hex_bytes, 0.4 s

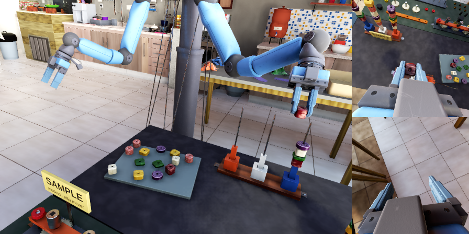R -571 348 1021, -38 82 -43, -75 0 67, 94. L 374 237 587, -25 77 -58, -92 0 40, 28. Base. Camera 536, 3 43 90, 100 -6 0

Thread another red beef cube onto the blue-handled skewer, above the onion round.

80080080080080080000074964E788783824894B9F800800800
